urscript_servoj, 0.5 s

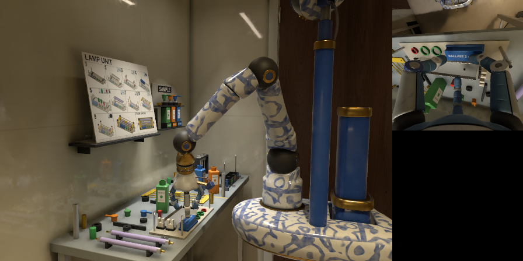R joints -81 26 -47 123 5 44 -22, 361 173 69, 8 -27 -96, 60 78 -17, 53, tips 0 -32 146, 29 16 146, -34 20 147. Torso joints 526. Base. Camera -36 1140 430, 35 -93 -8, -94 -35 0
servoj([-1.4063, 0.4533, -0.8238, 2.1506, 0.0879, 0.7733, -0.3853])
rq_move(159)
set_thumb([0.000, -0.032, 0.146])
set_index([0.029, 0.016, 0.146])
set_middle([-0.034, 0.020, 0.147])
set_torso([0.526])
set_base([0.000, 0.000, 0.0000])

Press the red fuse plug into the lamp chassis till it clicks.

servoj([-0.9288, 0.5420, -0.7332, 1.9117, 0.3804, 0.8238, -0.6534])
rq_move(165)
set_thumb([0.000, -0.033, 0.147])
set_index([0.028, 0.016, 0.147])
set_middle([-0.029, 0.017, 0.147])
set_base([0.000, 0.000, -0.0001])
